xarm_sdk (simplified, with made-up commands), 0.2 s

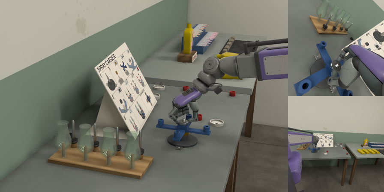R 570 -273 68, 0 0 -100, 99 17 0, 11, tips 17 25 104, 18 70 106, 7 32 73, -8 29 66, -17 31 59. Base. Camera 802 1278 720, -5 -94 -33, -100 5 2
arm.set_servo_cartesian([569.9, -273.2, 67.7, -180.0, 0.2, 99.8])
arm.set_gripper_position(102)
arm.move_thumb(17.2, 25.1, 104.4)
arm.move_index(17.6, 70.4, 105.5)
arm.move_middle(6.6, 32.3, 73.2)
arm.move_ring(-7.5, 29.3, 66.2)
arm.move_little(-17.1, 31.2, 58.8)
base.move(0.0, 0.0, 0.0)

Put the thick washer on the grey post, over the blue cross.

arm.set_servo_cartesian([569.5, -273.9, 66.2, -179.9, 0.3, 99.8])
arm.set_gripper_position(109)
arm.move_thumb(17.5, 24.3, 104.2)
arm.move_index(17.7, 71.1, 105.3)
arm.move_middle(6.5, 32.2, 73.1)
arm.move_ring(-8.1, 28.9, 66.2)
arm.move_little(-16.6, 31.3, 59.5)
